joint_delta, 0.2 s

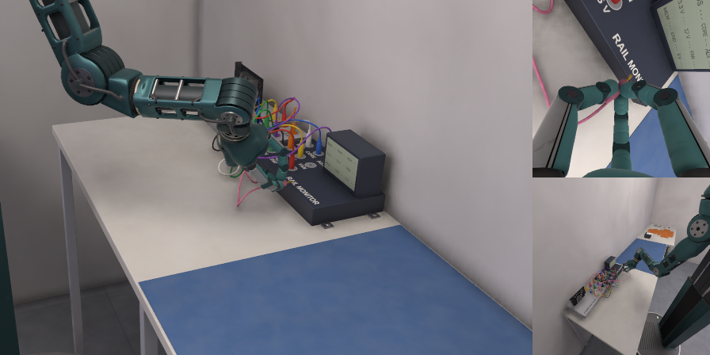R joints 66 17 80 38 -106 13, 377 -357 71, 60 -27 -75, -1 -95 32, 5, tips 0 -13 153, 6 4 151, -11 6 153. Torso joints 779. Base. Camera -589 -1072 677, 71 54 -45, 63 -77 6

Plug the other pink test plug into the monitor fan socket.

R482533442498531498495t500505498i499500499m506496498 B500500500
